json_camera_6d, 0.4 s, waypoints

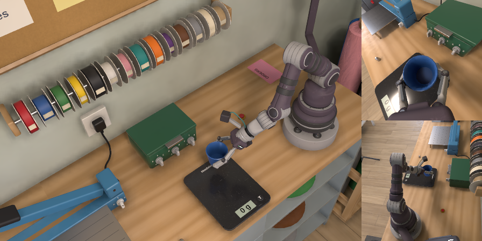R 101 99 1085, -67 54 51, -10 -75 66, 57. Camera 990, -9 -65 -75
{"arm": {"position": [0.101, 0.099, 1.085], "rotation": [-0.737, -0.389, -0.552, -0.096, -0.748, 0.656], "gripper": 0.057}}

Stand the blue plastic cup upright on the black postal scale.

{"arm": {"position": [0.114, 0.163, 1.084], "rotation": [-0.726, -0.321, -0.608, -0.230, -0.720, 0.655], "gripper": 0.047}}
